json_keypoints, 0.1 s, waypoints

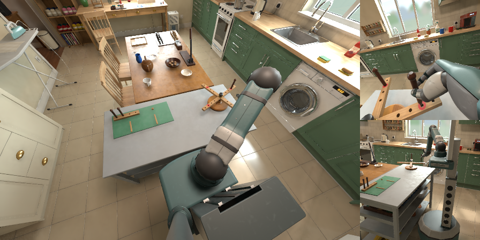R 424 -540 193, 77 -22 -60, -28 -96 -1, 5, tips 16 31 124, 16 57 126, 7 45 62. Base. Head -22 57. Camera 5 146 907, 50 -21 -84, -38 -93 0
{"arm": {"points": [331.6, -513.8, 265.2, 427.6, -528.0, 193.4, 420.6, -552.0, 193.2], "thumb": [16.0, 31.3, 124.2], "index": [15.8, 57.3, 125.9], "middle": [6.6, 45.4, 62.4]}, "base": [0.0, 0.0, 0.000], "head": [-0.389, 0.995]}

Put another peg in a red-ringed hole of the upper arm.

{"arm": {"points": [329.7, -515.4, 262.5, 425.3, -531.3, 191.0, 419.8, -550.5, 190.7], "thumb": [17.1, 39.4, 122.1], "index": [16.9, 49.4, 123.5], "middle": [6.6, 45.4, 62.2]}, "base": [0.1, 0.0, 0.000], "head": [-0.387, 0.995]}
